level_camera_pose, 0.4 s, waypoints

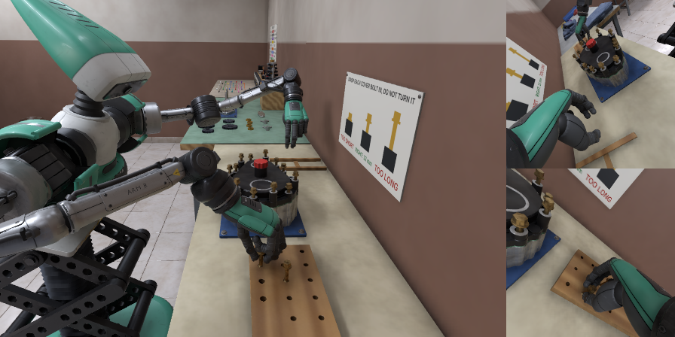R 18 379 485, 5 100 0, 100 -5 3, 7, tips 15 36 124, 24 58 125, 6 59 125, -10 40 66, -21 39 59. L 124 311 993, -1 100 2, -3 -2 100, 30, tips 15 -24 124, 24 -69 125, 6 -69 125, -10 -40 66, -21 -39 60. Base. Camera 429, 0 38 92, 100 -1 0
R504595371505600500600495503007t500500500i500500500m500500500r500500500l500500500 L531578498499600502497498600030t500500500i500500500m500500500r500500500l500500500 B500500500

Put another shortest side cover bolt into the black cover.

R505593371505600499600495503000t500510497i500495499m500495498r500500496l500500498
